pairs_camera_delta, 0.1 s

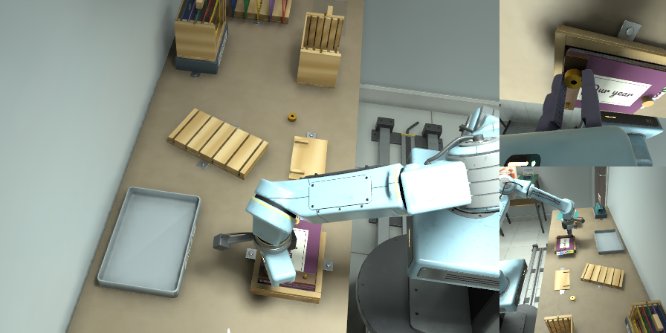R 37 185 1119, -3 62 78, -28 -76 59, 20. Camera 1859, 3 -62 -78

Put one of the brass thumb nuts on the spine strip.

position x=+5 y=+0 z=+1 rotation rx=-0.8 ry=+16.9 rz=+21.4 grip=-20
